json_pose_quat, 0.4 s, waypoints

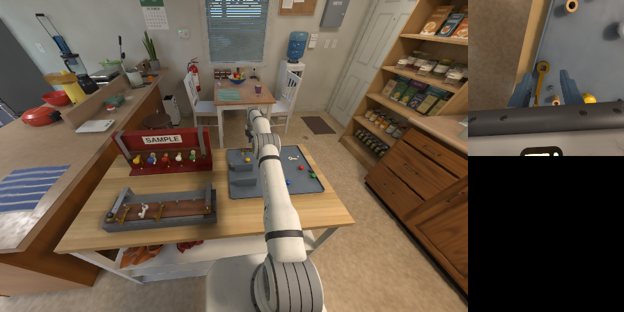R 821 -80 77, 2 -6 -100, -93 -36 0, 40. Base. Camera 7 140 731, 73 -9 -68, -12 -99 0
{"arm": {"position": [0.821, -0.080, 0.077], "rotation": [0.019, 0.824, -0.566, 0.026], "gripper": 0.040}, "base": [0.000, 0.000, 0.000]}

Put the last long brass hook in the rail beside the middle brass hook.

{"arm": {"position": [0.821, -0.064, 0.081], "rotation": [0.019, 0.891, -0.453, 0.040], "gripper": 0.030}}
